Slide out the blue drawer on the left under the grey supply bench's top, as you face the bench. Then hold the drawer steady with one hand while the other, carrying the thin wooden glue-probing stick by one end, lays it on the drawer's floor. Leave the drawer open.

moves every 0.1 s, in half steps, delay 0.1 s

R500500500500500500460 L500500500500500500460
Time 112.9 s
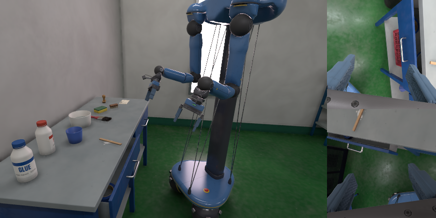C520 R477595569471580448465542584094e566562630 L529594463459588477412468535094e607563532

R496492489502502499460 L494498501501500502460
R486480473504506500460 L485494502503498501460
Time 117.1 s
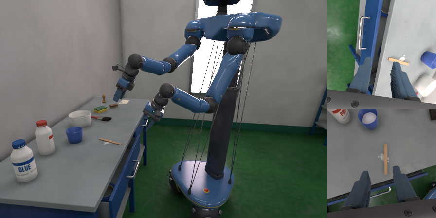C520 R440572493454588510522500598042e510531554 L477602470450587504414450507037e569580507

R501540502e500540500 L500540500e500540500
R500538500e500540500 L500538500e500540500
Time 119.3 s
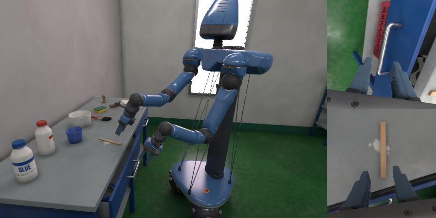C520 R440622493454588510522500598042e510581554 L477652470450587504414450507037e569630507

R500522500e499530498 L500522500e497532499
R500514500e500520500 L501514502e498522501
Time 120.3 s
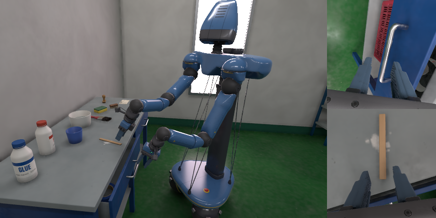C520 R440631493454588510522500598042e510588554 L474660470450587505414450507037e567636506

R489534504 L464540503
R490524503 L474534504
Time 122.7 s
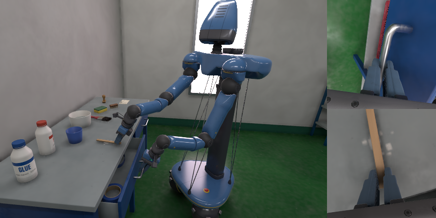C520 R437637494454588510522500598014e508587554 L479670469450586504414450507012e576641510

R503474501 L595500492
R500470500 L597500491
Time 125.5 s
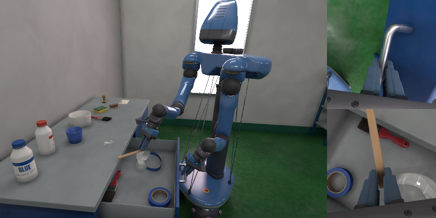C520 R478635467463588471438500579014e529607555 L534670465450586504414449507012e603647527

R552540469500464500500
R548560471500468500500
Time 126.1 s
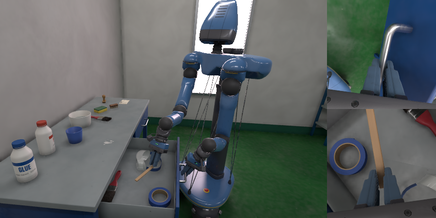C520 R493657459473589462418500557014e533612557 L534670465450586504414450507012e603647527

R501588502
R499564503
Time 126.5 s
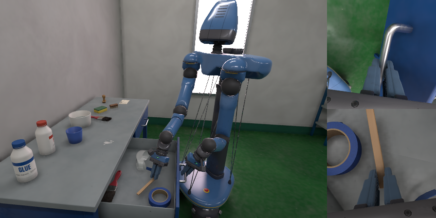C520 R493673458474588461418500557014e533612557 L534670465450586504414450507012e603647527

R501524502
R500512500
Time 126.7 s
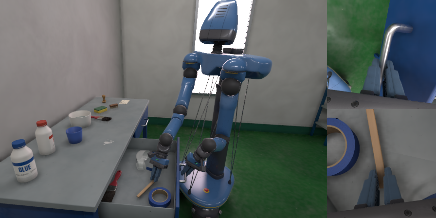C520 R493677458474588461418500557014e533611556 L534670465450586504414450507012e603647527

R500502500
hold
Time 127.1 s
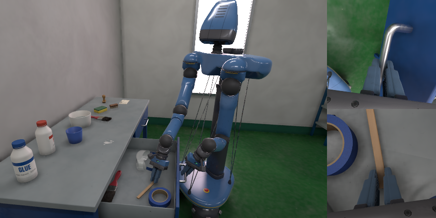C520 R493678458473588461418500557014e533610556 L534670465450586504414450507012e603647527

hold
hold
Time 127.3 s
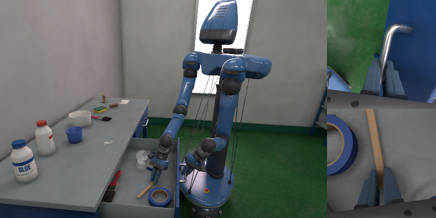C520 R493678458473588461418500557015e533610556 L534670465450586504414450507012e603647527

hold
hold
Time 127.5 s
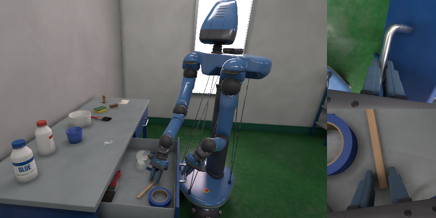C520 R493679458473588461418500557028e533610556 L534670465450586504414450507012e603647527

hold
R500490500
R500476500
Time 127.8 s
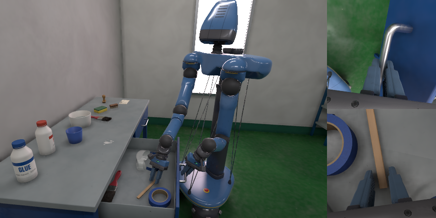C520 R493678458473588461418500557028e533610556 L534670465450586504414450507012e603647527

R500454500
R500430500
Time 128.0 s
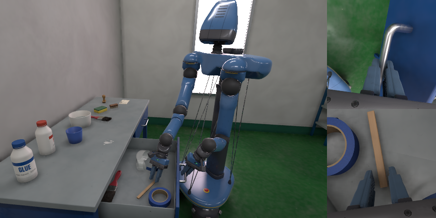C520 R493673458473588461418500557028e533612557 L534670465450586504414450507012e603647527

R499416503
R500408504
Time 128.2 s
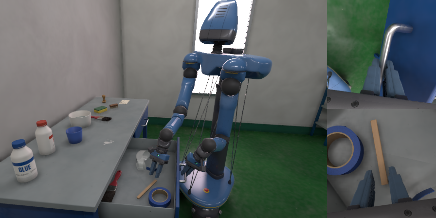C520 R493666459473588461418500557028e534613557 L534670465450586504414450507012e603647527

R502402508495500503500
R504400511483500507500
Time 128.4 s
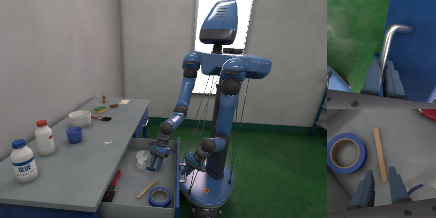C520 R493655459473588460418500557028e534613558 L534670465450586504414450507012e603647527

R508404518477500509500
R510406524476500510500
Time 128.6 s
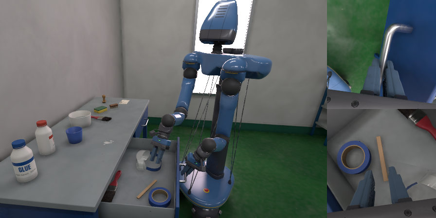C520 R494644461471584454418502557028e535616560 L534670465450586504414450507012e603647527

R509420527479500508500
R508438521484500505500
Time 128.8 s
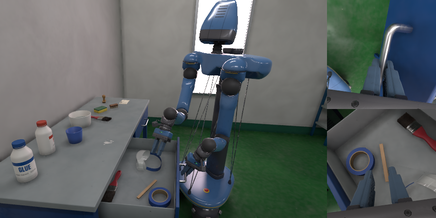C520 R495634464468578446417505556028e536621564 L534670465450586504414450507012e603647527

R504462511490502503500
R500486504
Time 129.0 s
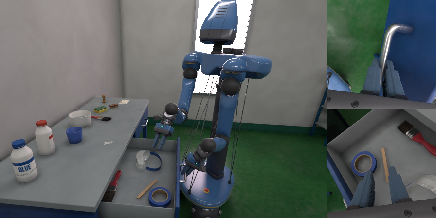C520 R496628466467575442417506556028e537623566 L534670465450586504414450507012e603647527

R500498500498500501500
hold
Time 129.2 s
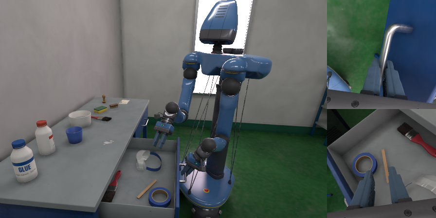C520 R496627466466574442418506556028e537623567 L534670465450586504414450507012e603647527

R500500500
L501502502500498500518
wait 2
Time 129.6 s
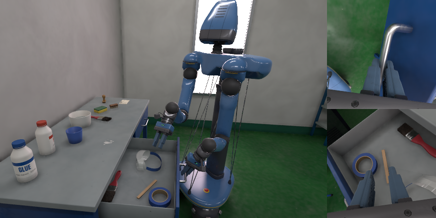C520 R496627466466574441417506556028e537624567 L534670465450586504414450507012e603647527

hold
L500500500
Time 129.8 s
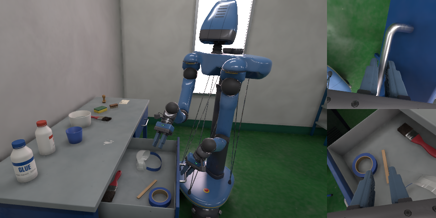C520 R496628466466574442417506556028e537624567 L534671465450586504414450507025e603647527

hold
L506490499
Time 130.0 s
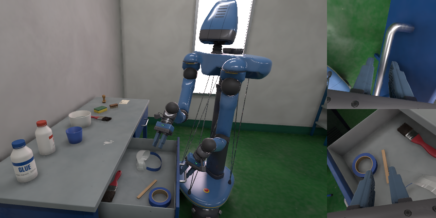C520 R496627466466574442417506556028e537624567 L534671466450586504414450507030e603647527

L515476498
L527464495500500504500
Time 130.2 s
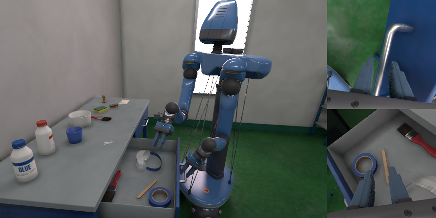C520 R496628466466574442417506556028e537624567 L535669465450586504414450507030e603647527

L538456494502500515500
L544456492502500527500
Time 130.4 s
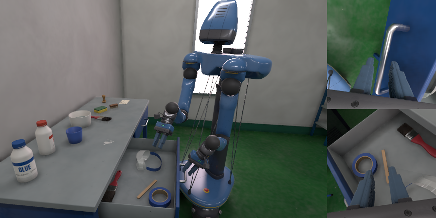C520 R496628466466574441417506556028e537624567 L539665465447585504415447506030e603647527

L545462490503500533500
L545466490503500533500
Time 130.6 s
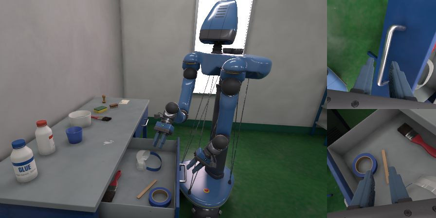C520 R496627466466574441417506556028e537624567 L545659463435576505424435506030e605647530

L545466490503500533500
L539472491502500531500
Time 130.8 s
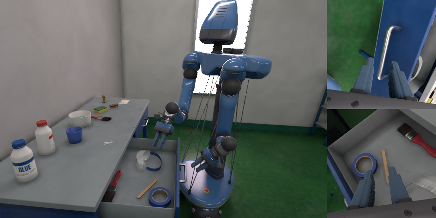C520 R496627466466574441417506556028e537624567 L549656463428569506431428505030e605647531

L531478493503500524500
L519486496501500513500
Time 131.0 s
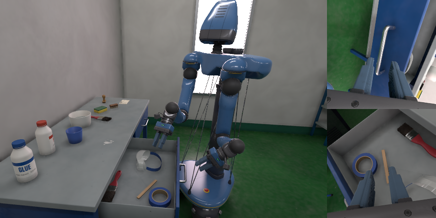C520 R496627466466574441417506556028e537624567 L553653462421561506440420504030e605647532

hold
hold
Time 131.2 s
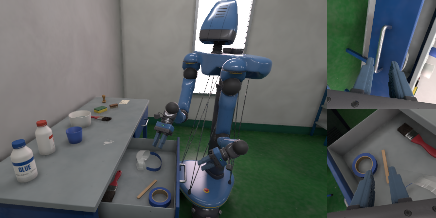C520 R496627466466574442417506556028e537624567 L555652461418557506443418504030e604647532

hold
hold
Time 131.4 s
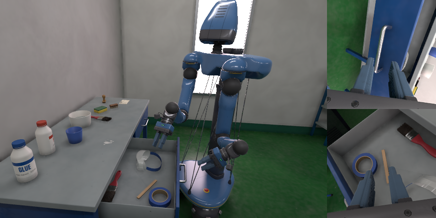C520 R496628466466574442417506556028e537624567 L555652461418558506443418504030e604647532

hold
hold
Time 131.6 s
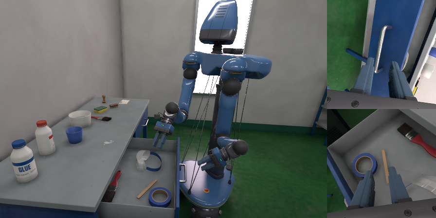C520 R496628466466574442417506556028e537624567 L555652461418558506443418504030e604647532

hold
hold
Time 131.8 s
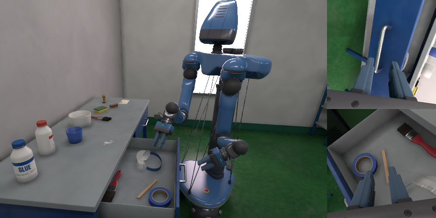C520 R496627466466574442417506556028e537624567 L555652461419558506443418504030e604647532

hold
hold
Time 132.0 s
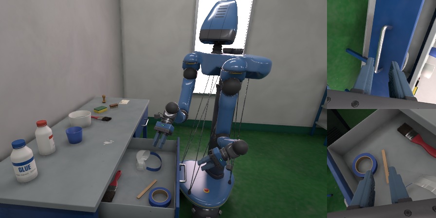C520 R496628466466574442417506556028e537624567 L555652461419558506442418504030e604647532

done
